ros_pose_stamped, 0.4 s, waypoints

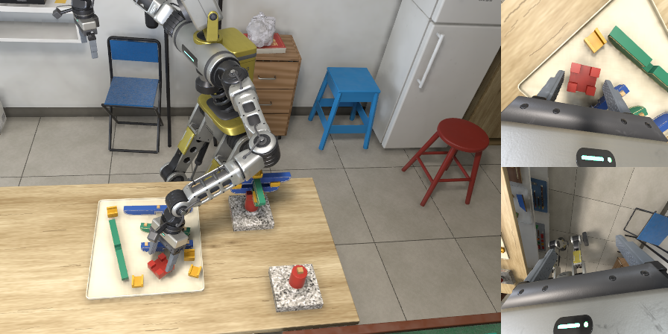R 387 -259 343, 0 0 -100, 0 -100 0, 110. L 468 522 64, 33 8 -94, 23 -97 -1, 72. Base. Camera 751 1262 1204, -44 -58 -69, -84 53 10
right_pose: {position: {x: 0.3870, y: -0.2588, z: 0.3429}, orientation: {x: 1.000, y: 0.000, z: 0.000, w: 0.000}}
right_gripper: {position: 0.1100}
left_pose: {position: {x: 0.4678, y: 0.5223, z: 0.0642}, orientation: {x: -0.979, y: -0.112, z: -0.170, w: 0.022}}
left_gripper: {position: 0.0720}
base: {forward: 0.0000, left: 0.0000, turn_left: 0.000}

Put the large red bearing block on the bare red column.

left_pose: {position: {x: 0.4672, y: 0.5225, z: 0.0273}, orientation: {x: -0.979, y: -0.112, z: -0.170, w: 0.022}}
